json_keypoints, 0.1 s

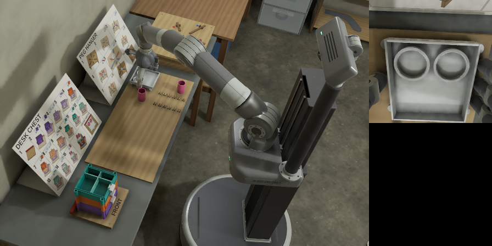R 552 -471 34, 0 0 -100, -27 -96 0, 124, tips 0 -74 176, 30 73 178, 0 73 178, -30 73 178. Base. Camera 458 1107 1608, -6 -63 -77, -100 -3 9
{"arm": {"points": [552.2, -471.0, 153.6, 571.7, -401.6, 33.7, 532.5, -539.8, 33.5], "thumb": [0.0, -74.2, 175.9], "index": [30.3, 72.8, 177.9], "middle": [0.0, 72.8, 178.1], "ring": [-30.3, 72.6, 178.2]}, "base": [0.0, 0.0, 0.000]}

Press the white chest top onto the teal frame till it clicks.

{"arm": {"points": [552.3, -471.1, 153.8, 571.7, -402.6, 33.9, 533.0, -539.3, 33.7], "thumb": [0.0, -72.4, 175.9], "index": [30.3, 70.3, 177.9], "middle": [0.0, 70.7, 178.2], "ring": [-30.3, 70.5, 178.2]}, "base": [0.1, 0.0, 0.000]}
